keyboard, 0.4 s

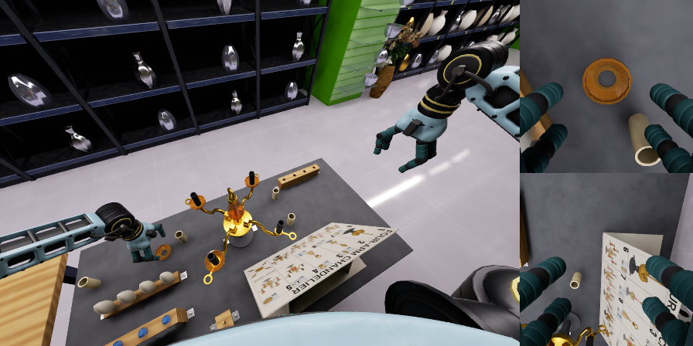R 365 336 339, 0 100 0, 50 0 -87, 58, tips 18 -37 131, 19 37 131, -19 37 131, -19 -37 131. L -376 647 200, 0 100 0, -10 0 99, 64, tips 19 40 131, 19 -40 131, -19 -40 131, -19 40 131. Base. Head -10 50. Camera 736, 0 77 64, 100 0 0

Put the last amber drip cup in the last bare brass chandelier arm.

L> f24 w1 x10 thumb 0 -4 0 index 0 5 0 middle 0 5 0 ring 0 -5 0
